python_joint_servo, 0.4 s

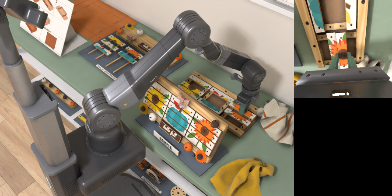R joints 15 61 64 -1 55 68, 645 -224 56, 0 -1 -100, 99 14 0, 27. Torso joints 494. Base. Camera -300 -776 1229, 40 55 -73, 79 -61 -2
arm.servo_j([0.256, 1.066, 1.113, -0.017, 0.956, 1.180])
arm.gripper.move(0.027)
torso.move(0.494)
base.move(0.000, 0.000, 0.000)

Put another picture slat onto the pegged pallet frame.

arm.servo_j([0.256, 1.072, 1.114, -0.018, 0.948, 1.181])
arm.gripper.move(0.000)
